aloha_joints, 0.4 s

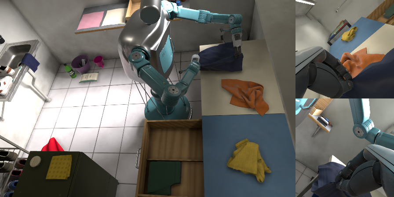R joints 88 36 -108 120 -82 16 150, 327 35 914, -4 38 -92, -10 92 38, 0, tips 12 40 124, 22 47 124, 3 49 125. L joints 59 30 -38 84 81 -68 -37, 575 112 959, 10 -23 -97, -36 90 -25, 0, tips 15 -43 122, 20 -56 124, 4 -55 123. Torso joints 293. Base. Camera 688 -1013 2121, -39 46 -79, 90 36 -24
[1.025, 0.525, -0.671, 1.474, 1.420, -1.192, -0.644, 0.00, 0.015, -0.043, 0.122, 0.020, -0.056, 0.124, 0.004, -0.055, 0.123, 1.543, 0.634, -1.884, 2.096, -1.438, 0.287, 2.621, 0.00, 0.012, 0.040, 0.124, 0.022, 0.047, 0.124, 0.003, 0.049, 0.125, 0.293, 0.000, 0.000, 0.000]

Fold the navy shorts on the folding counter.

[0.957, 0.633, -0.586, 1.561, 1.514, -1.198, -0.679, 0.00, 0.017, -0.058, 0.115, 0.021, -0.044, 0.120, 0.004, -0.053, 0.122, 1.555, 0.516, -1.816, 2.100, -1.719, 0.443, 2.979, 0.00, 0.021, 0.079, 0.100, 0.017, 0.021, 0.108, 0.006, 0.035, 0.116, 0.293, 0.000, 0.000, 0.000]
